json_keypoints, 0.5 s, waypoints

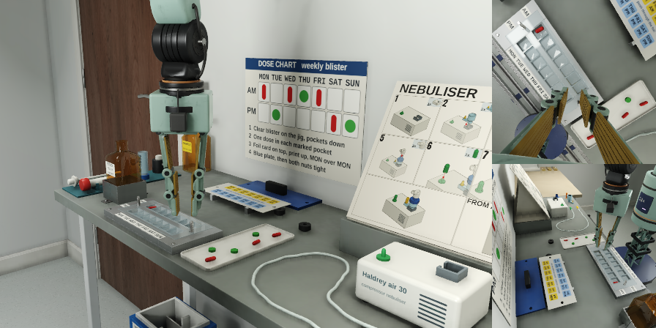R 602 301 75, 1 2 -100, 72 -69 -1, 29. Camera 49 -508 408, 65 72 -24, 74 -67 0
{"arm": {"points": [600.1, 298.7, 194.8, 583.7, 318.1, 75.0, 619.3, 284.1, 74.7]}}

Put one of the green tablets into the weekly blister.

{"arm": {"points": [588.3, 195.6, 178.9, 565.4, 203.1, 58.8, 612.4, 188.5, 59.0]}}
